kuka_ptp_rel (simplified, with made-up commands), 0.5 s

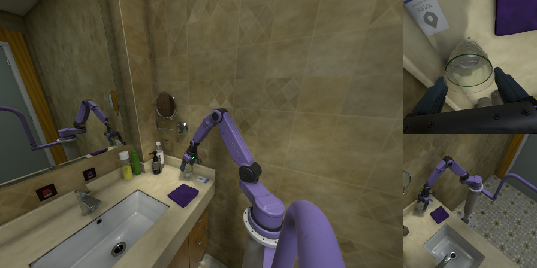R joints 47 -31 34 108 10 18 -17, 522 -210 100, 35 -5 -94, 14 99 0, 85. Camera 26 459 620, 47 -83 -32, -87 -49 0

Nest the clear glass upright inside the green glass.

PTP_REL {A1 -0.69, A2 0.80, A3 -3.10, A4 0.14, A5 -1.30, A6 2.91, A7 1.30}
GRIP(94.0)
